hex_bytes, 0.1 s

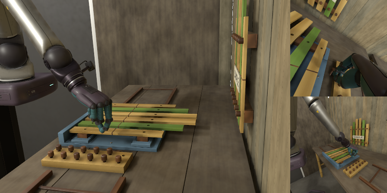R -139 282 732, 5 100 -1, 88 -5 -47, 0, tips 15 42 124, 24 51 126, 6 50 125, -10 41 61, -21 40 55. Base. Camera 362, -1 26 97, 100 5 0

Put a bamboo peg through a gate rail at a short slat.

7EF8038587E582079CFFF800800800800800800800800800800800800800800800800800800
